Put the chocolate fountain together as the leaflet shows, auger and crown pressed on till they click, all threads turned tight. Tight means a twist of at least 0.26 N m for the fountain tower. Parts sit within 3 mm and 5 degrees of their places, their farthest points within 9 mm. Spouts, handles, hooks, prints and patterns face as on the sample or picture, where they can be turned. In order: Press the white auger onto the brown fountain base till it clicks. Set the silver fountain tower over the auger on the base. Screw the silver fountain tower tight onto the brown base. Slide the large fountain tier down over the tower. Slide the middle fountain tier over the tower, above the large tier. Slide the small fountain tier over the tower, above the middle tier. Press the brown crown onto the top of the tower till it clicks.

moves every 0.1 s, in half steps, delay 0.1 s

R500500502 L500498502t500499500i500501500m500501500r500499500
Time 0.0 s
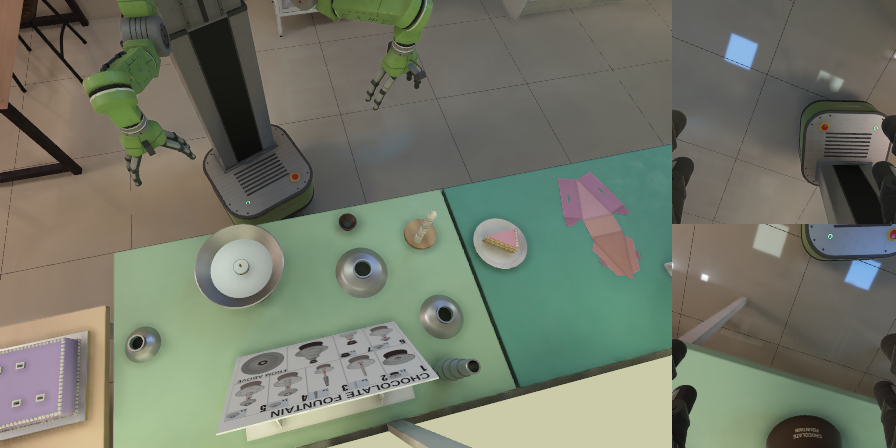C567 R393705380500600500584500555126t518426647i518574647m482574647r482426647e384670452 L546706444500600500416500445126t518574647i518426647m482426647r482574647e486658489

R502500500500498500500t500506500i500494500m500494500r500506500 L502496500498500500500t500494500i500506500m500506500r500494500
R507500498500494500500t500512500i500489500m500489500r500511500 L507490498495502497500t500488500i500512500m500512500r500488500
R518504494501488502500t500511500i500489500m500489500r500511500 L514478493489504493500t500489500i500512500m500512500r500488500
R529508491505480503500t500509499i500490499m500490499r500510499 L526468488484506490500t500491500i500511500m500511500r500489500
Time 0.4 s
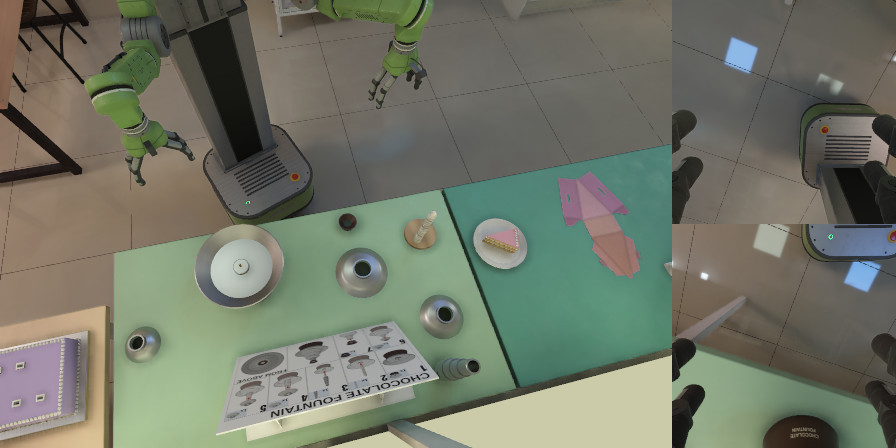C567 R394706380500600500582500557114t518435647i518565647m482565647r482435647e384670451 L548704444501600498416500446114t518565647i518435647m482435647r482565647e486658489

R538512487505472503500t500506500i500489500m500489500r500511500e507484473 L537456482477510486500t500494500i500511500m500511500r500489500
R550514481507466506500t500505500i500489500m500489500r500511500 L544446478469512482500t500495500i500511500m500511500r500489500
R556514481506462508500t500506500i500488500m500488500r500512500 L549438477465512481500t500495500i500511500m500511500r500489500
R556512483504462507500t500507500i500489500m500489500r500511500 L551440477465512481500t500493500i500511500m500511500r500489500
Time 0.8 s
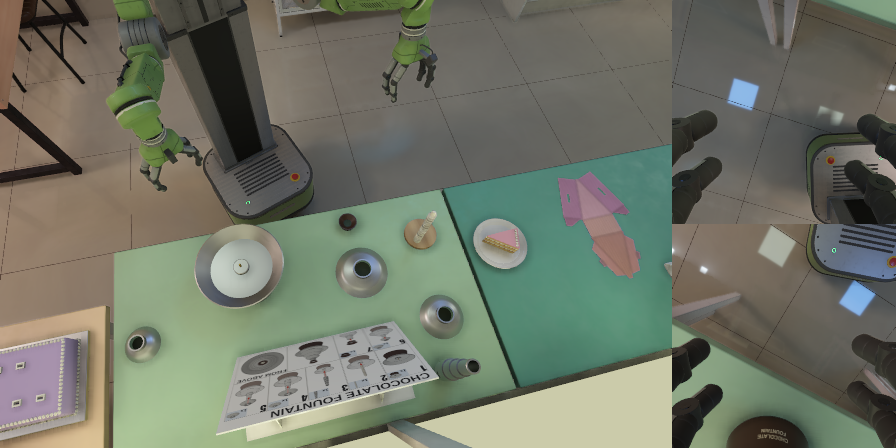C567 R403709377495600505568500573093t518443647i518552647m482552647r482448647e385668446 L556695439511597479412500452092t518556647i518448647m482448647r482552647e487658490

R557510487505462505500t500508500i500489500m500489500r500511500 L549444477469510484500t500492500i500511500m500511500r500489500
R556508491505462505500t500508500i500488500m500488500r500512500 L540452481472510487500t500491500i500512500m500512500r500488500
R555504495504460507500t500508500i500488500m500488500r500512500 L530464487478508489500t500491500i500505500m500505500r500495500e516508502
R553502501502460509500t500509500i500489500m500489500r500511500 L518476492485504492500t500491500i500505500m500505500r500495500e512510501
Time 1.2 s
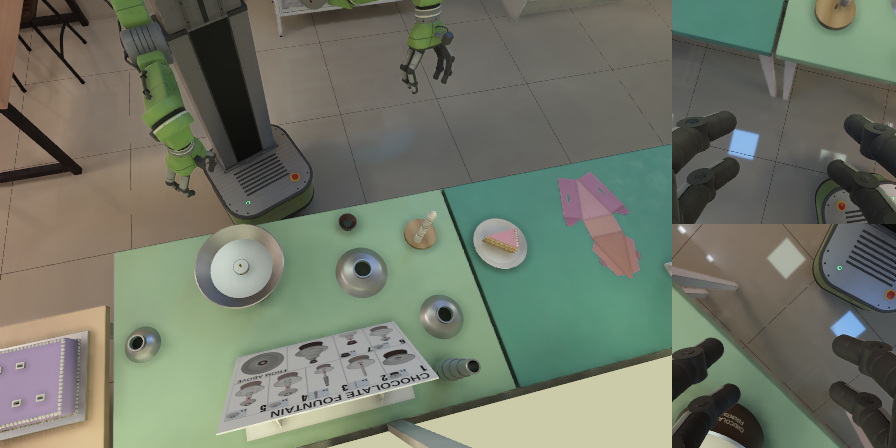C567 R415711374488599507546500589070t518453647i518539647m482539647r482461647e389666438 L566684434518589459409500459069t518547647i518462647m482461647r482539647e491659491

R552498506502460509500t500509500i500495500m500495500r500505500 L507488496493502496500t500492500r500497500
R551494510502462509500t500511500i500496500m500496500r500504500 Lt500500499i500503500m500503500
R550492514502462509500t500501499i500497499m500497499r500503499 L498498501t500490498i500519496m500519496r500481496
R550490516502462509500t500510498i500482495m500482495r500518495 Lt500497500i500501500m500501500r500499500
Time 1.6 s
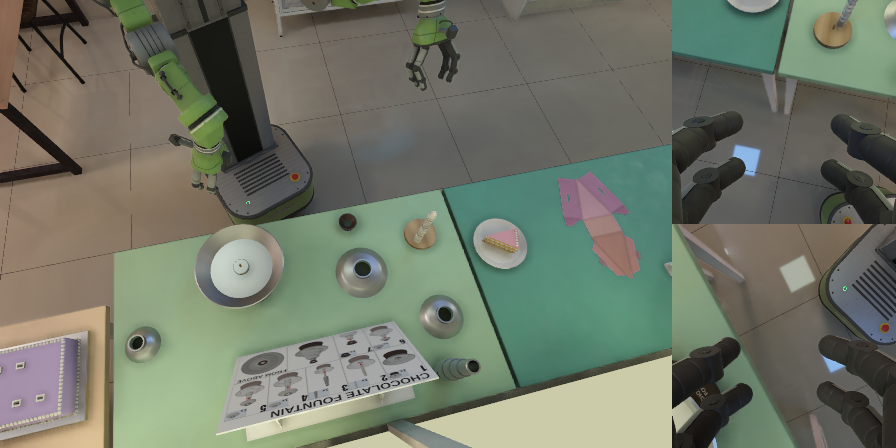C567 R426710375479598504519500598050t518465647i518531647m482531647r482469647e394663435 L568682432520587454408500461058t518540646i518465647m482465647r482535647e492660491

R549490518502460509500t500503500i500499500m500499500r500501500 Lt500491499i500509498m500509498r500491498
R551490519500460508500t500504501 Lt500501501i500491501m500491501r500509501
R551490519498462508500t500501501 Li500494501m500494501
R551488519498462508500 Li500493501m500493501r500507501
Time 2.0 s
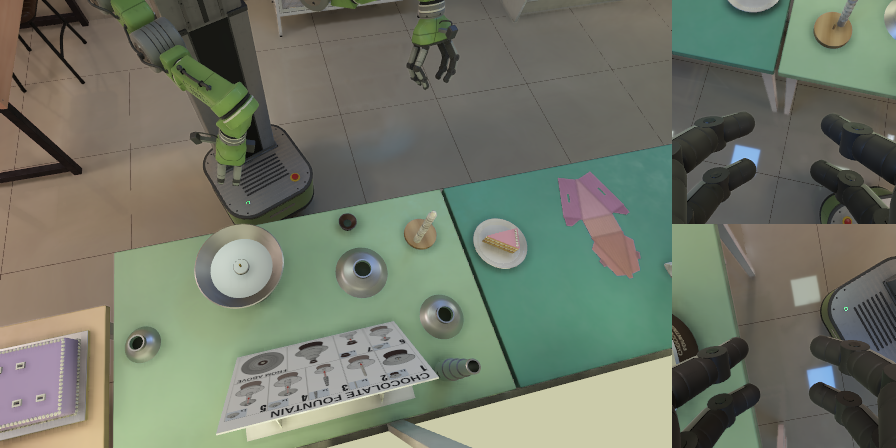C567 R436709378472596497490500600042t518469647i518527646m482527646r482473646e399660434 L568682432520587454408500460047t518533646i518470646m482470646r482530646e492660491

R549488518498462508500
R549490520498460510500
R549490520496460509500
R549490520496462507500
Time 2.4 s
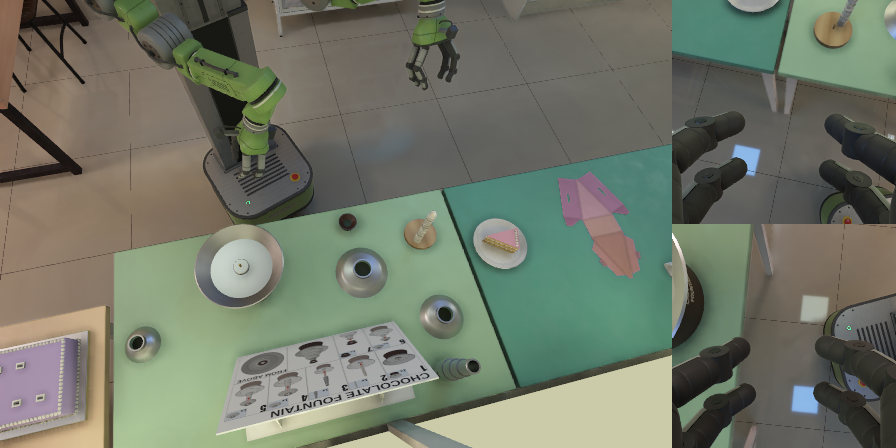C567 R447706382467594487463500593043t518470647i518529647m482529647r482471647e404658434 L568682433520587454408500460053t518535647i518466647m482466647r482534646e492660491

R549488518496462507500
R547490518494460507500
R547490520494460507500
R547490520494462507500
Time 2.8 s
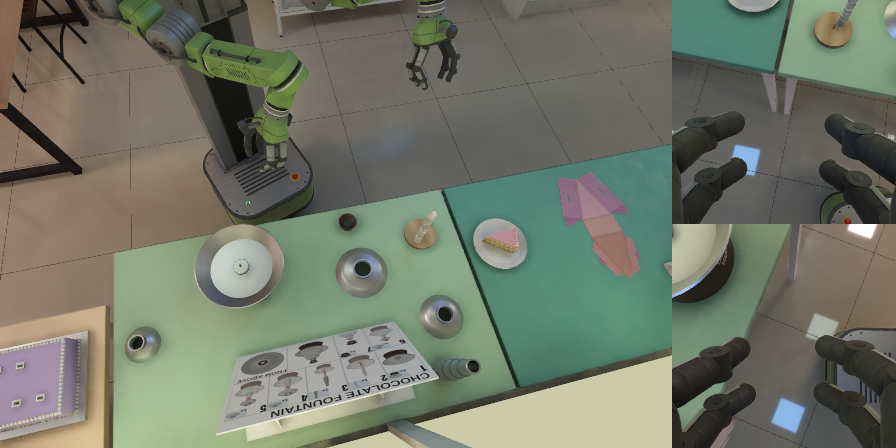C567 R458704385467591474438500579043t518470647i518529647m482529647r482471647e409656436 L568682433520587454408500460053t518535647i518466647m482466647r482534646e492660491

R549488520492462506500
R549490520492460506500
R547490520493460504500
R547490518493462504500
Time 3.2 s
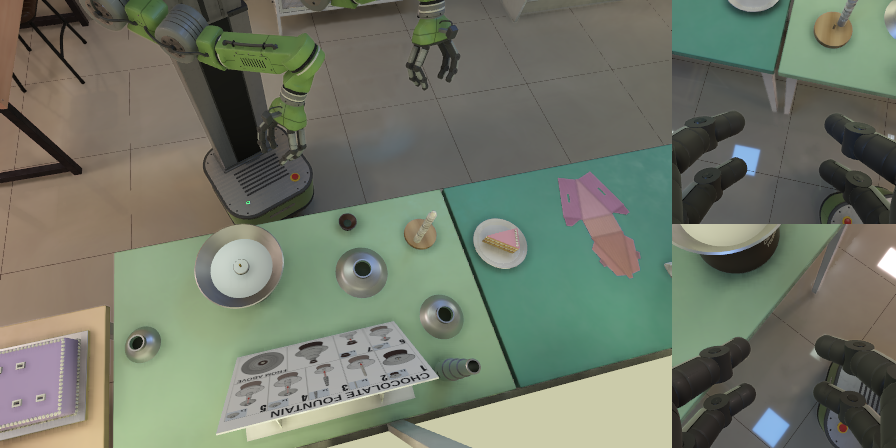C567 R468702389471588461419499558043t518470647i518529647m482529647r482471647e413656438 L568682433520587454408500460053t518535647i518466647m482466647r482534646e492660491

R547488518491462504500
R545490519491460502500
R545490519491460502500
R545490519489460502500
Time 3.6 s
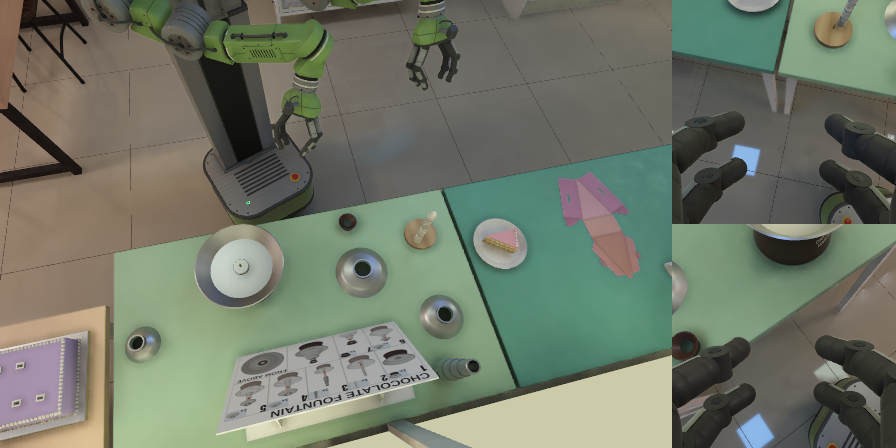C567 R479700392481584449406499534043t518470647i518529647m482529647r482471647e416657441 L568682433520587454408500460053t518535647i518466647m482466647r482534646e492660491

R547488518489460502500
R545490517490460500500
R545490517490462500500
R545492517490462500500
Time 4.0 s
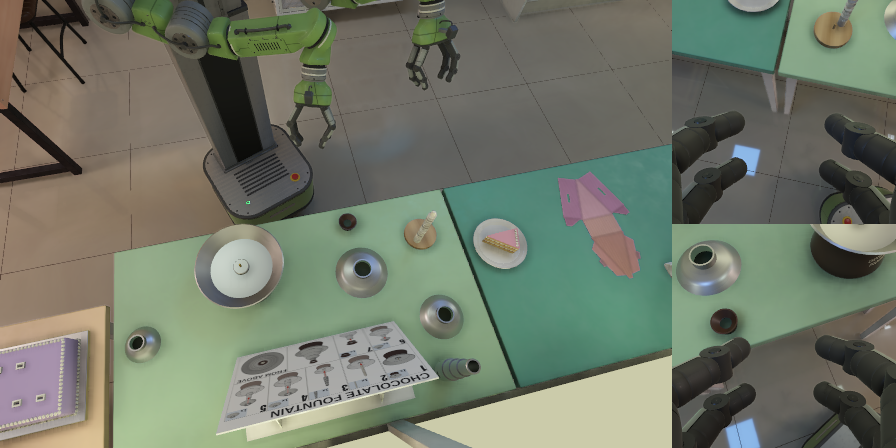C567 R489698395496580440400500506043t518470647i518529647m482529647r482471647e416658444 L568682433520587454408500460053t518535647i518466647m482466647r482534646e492660491

R541490516492464498500
R534490514493470496500
R524494512494476499500
R515496508496484499500
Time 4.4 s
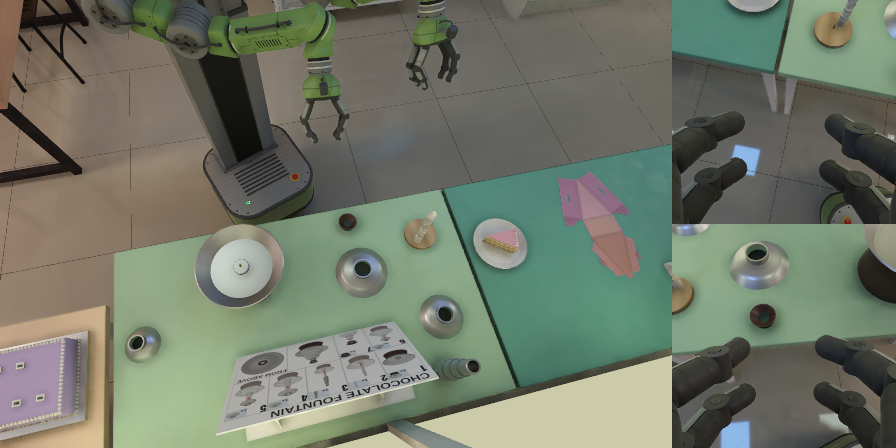C567 R498696398511576436402500483043t518470647i518529647m482529647r482471647e415660446 L568682433520587454408500460053t518535647i518466647m482466647r482534646e492660491

R505496503
R500498500
Re494474501
Re494474501
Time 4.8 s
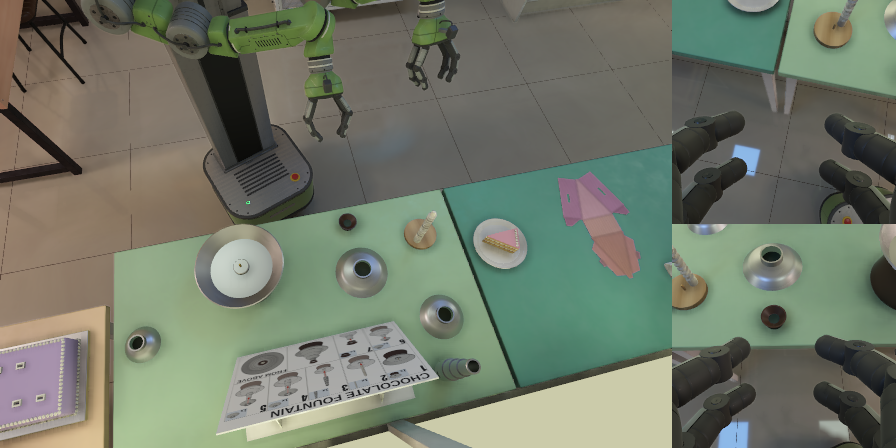C567 R500696399514575436403500478043t518470647i518529647m482529647r482471647e415660446 L568682433520587454408500460053t518535647i518466647m482466647r482534646e492660491

hold
hold
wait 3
R496496501 L496496501
hold
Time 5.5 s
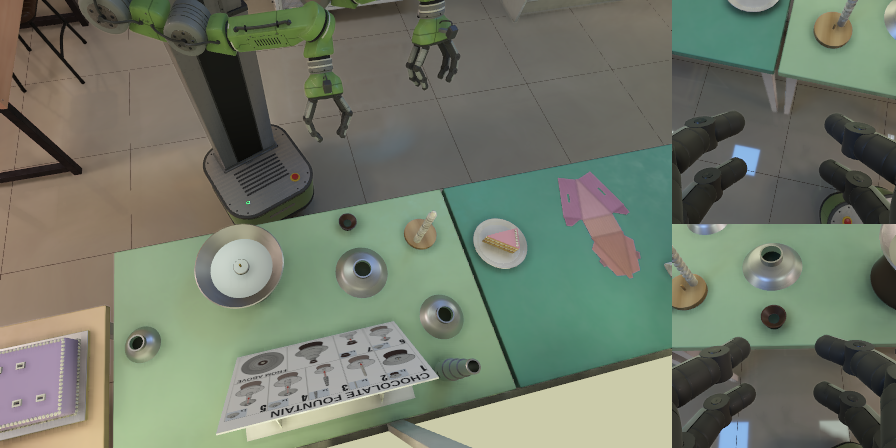C567 R500696399514575436403500478043t518470647i518529647m482529647r482471647e415658446 L568682433520587454408500460053t518535647i518466647m482466647r482534646e492660491

hold
L496498501
hold
hold
B506503500
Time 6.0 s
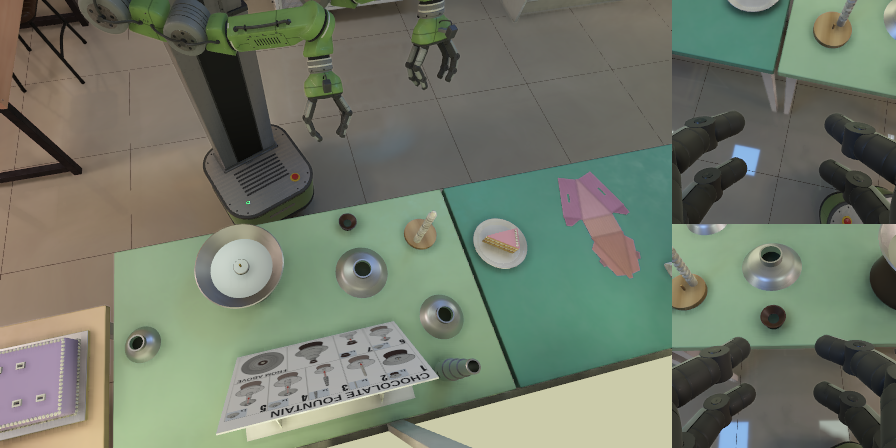C567 R500696399514575436403500478043t518470647i518529647m482529647r482471647e415658446 L568682433520587454408500460053t518535647i518466647m482466647r482534646e492660491

B514507500
R500500500500498500500 B525512500
R505504495 B534516500
R508504494500500500500 B542520500
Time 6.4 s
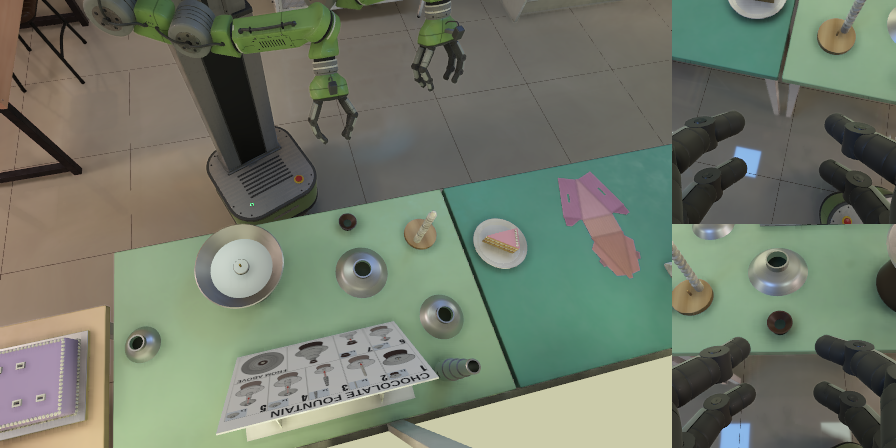C567 R505695396515575436403500477043t518470647i518529647m482529647r482471647e419658444 L573681430520586454408500460053t518535647i518466647m482466647r482534646e497660488

B548522500
B553525500
B556526500
B557527500
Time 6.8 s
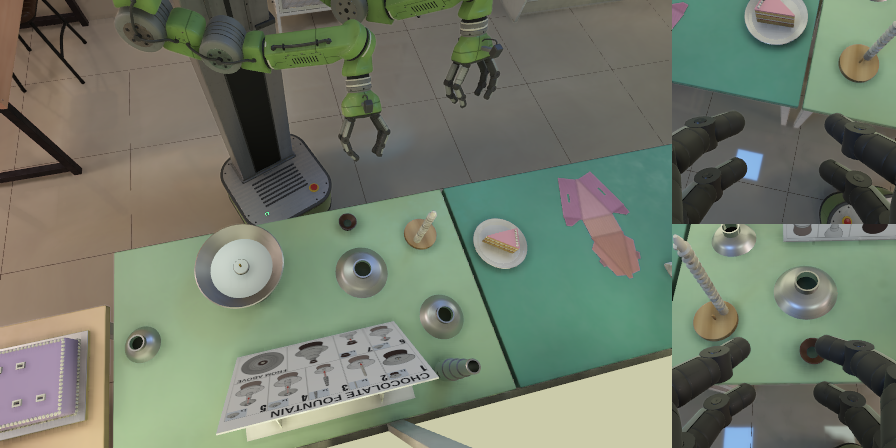C567 R526696383515575436403500477043t518470647i518529647m482529647r482471647e437658432 L593682417520587454408500460053t518535647i518466647m482466647r482534646e515660477

B556526500
B554525500
B550524500
B544521500
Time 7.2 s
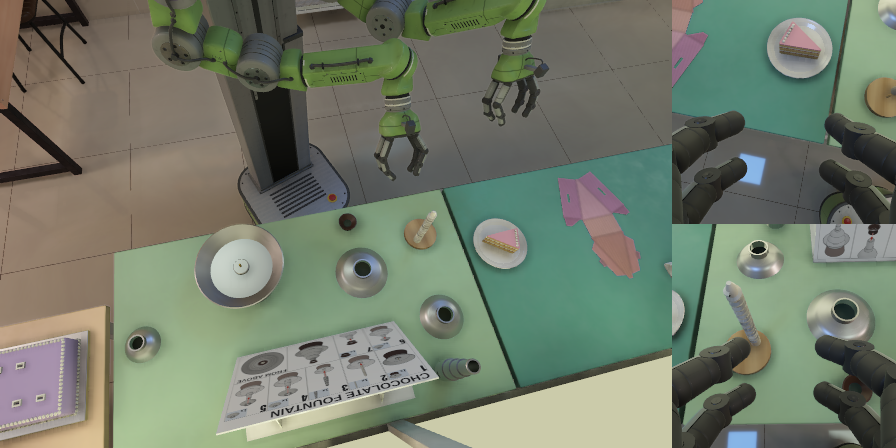C567 R548696369515575436403500477043t518470647i518529647m482529647r482471647e459658419 L615682403520587454408500460053t518535647i518466647m482466647r482534646e537660464

B536517500
B528513500
B519509500
R491496504 B509504500
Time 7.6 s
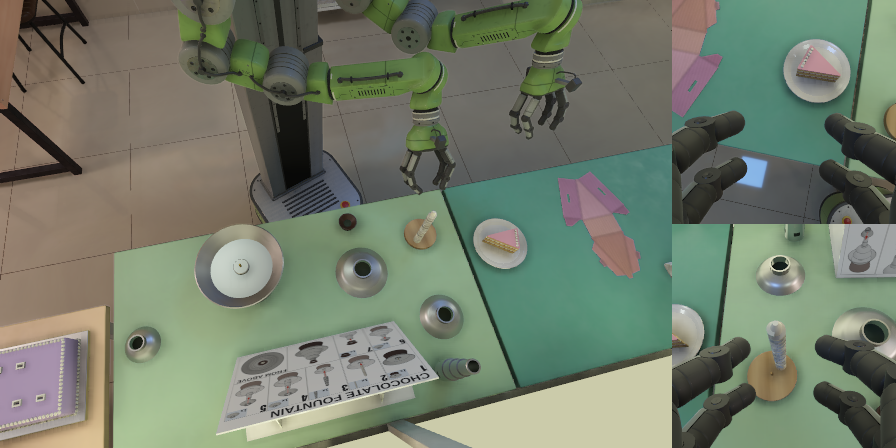C567 R561696361515575436403500477043t518470647i518529647m482529647r482471647e474658410 L629682395520587454408500460053t518535647i518466647m482466647r482534646e551660455

hold
hold
hold
hold
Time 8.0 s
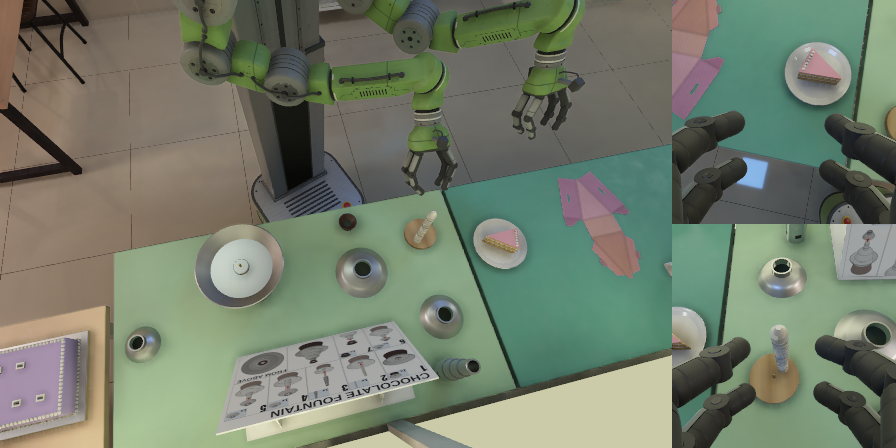C567 R561695361515575436403500477043t518470647i518529647m482529647r482471647e476658409 L629681395520587454408500460053t518535647i518466647m482466647r482534646e553660453

hold
hold
hold
hold
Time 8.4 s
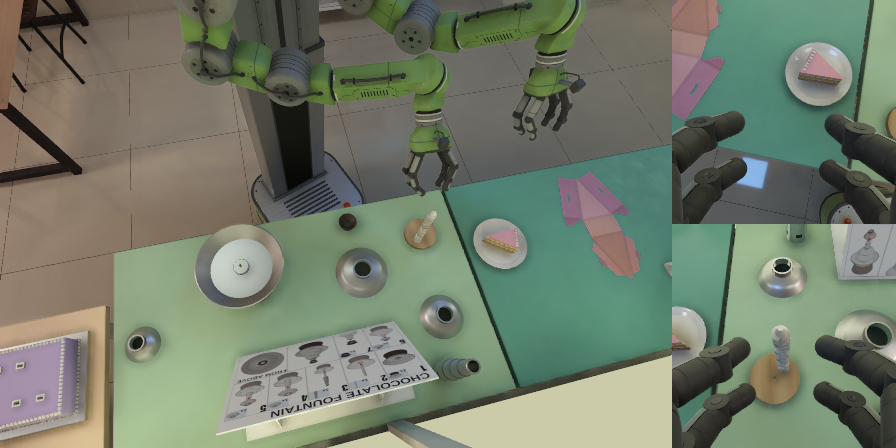C567 R562696361515575436403500477043t518470647i518529647m482529647r482471647e476658408 L630682394520587454408500461053t518535647i518466647m482466647r482534646e554660453

hold
hold
R498506500
R499514498
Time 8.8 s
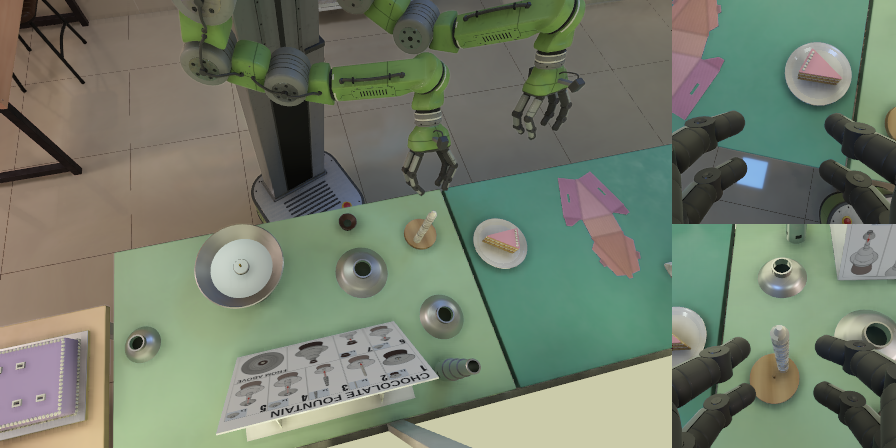C567 R562696361515575436403500477043t518470647i518529647m482529647r482471647e476658408 L629681395520587454408500460053t518535647i518466647m482466647r482534646e554660453

R499526498
R499532498
R496528499
R496518501
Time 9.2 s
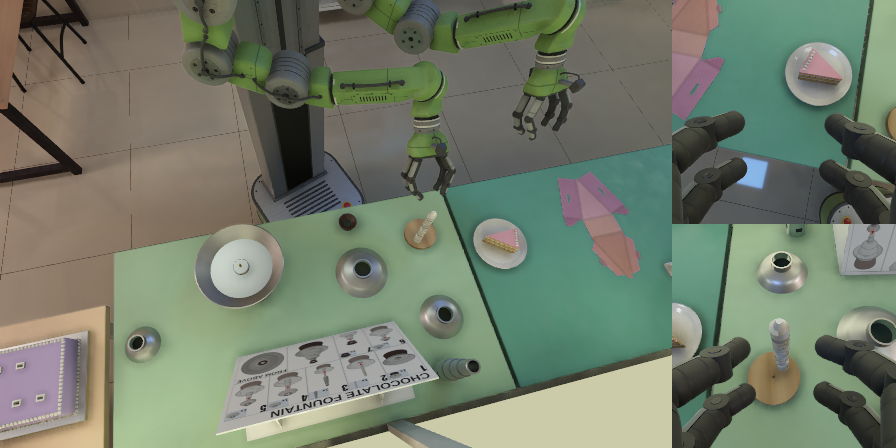C567 R562702360515575436403500477043t518470647i518529647m482529647r482471647e476660408 L630682394520587454408500460053t518535647i518466647m482466647r482534646e554660453

R496508501
hold
hold
R498502500494500499500t500505500i500496500m500496500r500504500
R499504498488500497500t500504499i500495499m500495499r500505499
